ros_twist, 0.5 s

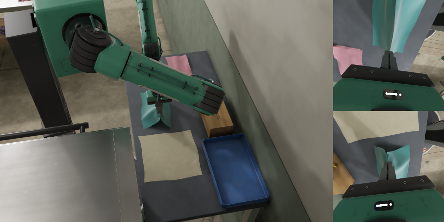R 347 -97 948, 0 0 -100, -98 18 0, 2. L 379 88 948, 1 0 -100, -98 19 -1, 2. Base. Camera 25 -1081 2126, 23 62 -75, 94 -35 0

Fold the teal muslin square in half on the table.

right_twist: {linear: {x: -0.016, y: 0.013, z: 0.081}, angular: {x: 0.00, y: 0.00, z: 0.00}}
right_gripper: {position: 0.000}
left_twist: {linear: {x: -0.016, y: 0.011, z: 0.081}, angular: {x: 0.00, y: 0.00, z: 0.00}}
left_gripper: {position: 0.000}
cmd_vel: {linear: {x: 0.000, y: 0.000}, angular: {z: 0.000}}
